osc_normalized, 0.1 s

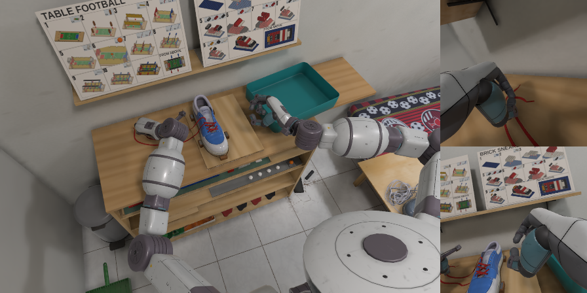R 792 -103 977, 52 63 -58, 85 -33 41, 3, tips 24 41 134, 26 75 136, 9 55 93. L 975 311 805, 31 16 -94, -58 -75 -33, 0, tips 24 -51 133, 28 -65 135, 9 -56 79. Base. Camera 176 271 1826, 51 -20 -84, -37 -93 0

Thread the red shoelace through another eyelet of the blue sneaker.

[0.000, 0.000, 0.000, 0.000, 0.000, 0.000, 0.95, 0.000, 0.000, 0.000, 0.000, 0.000, 0.000, 0.000, 0.000, 0.000, 0.022, -0.007, -0.015, 0.024, 0.024, 0.018, 1.00, 0.003, 0.015, 0.005, -0.002, -0.016, 0.006, 0.000, 0.000, 0.000, 0.000, 0.000, 0.000]
